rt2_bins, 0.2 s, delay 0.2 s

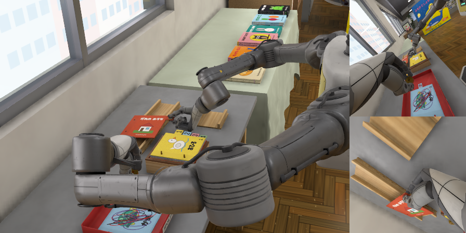R 664 -240 56, 99 -2 -12, -12 0 -99, 0, tips 18 44 132, 19 56 132, 7 48 68, -11 46 60. L 554 315 213, 0 -31 -95, -17 94 -30, 16, tips 16 -33 134, 26 -65 135, 7 -65 134, -11 -47 60. Base. Camera 139 1069 816, 32 -82 -47, -94 -34 -5

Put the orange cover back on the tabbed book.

0 128 128 141 128 128 128 255 128 128 128 128 128 128 128 128 128 128 128 128 128 128 128 128 128 128 252 128 128 128 128 128 128 128 128 128 128 128 128 128 128 128
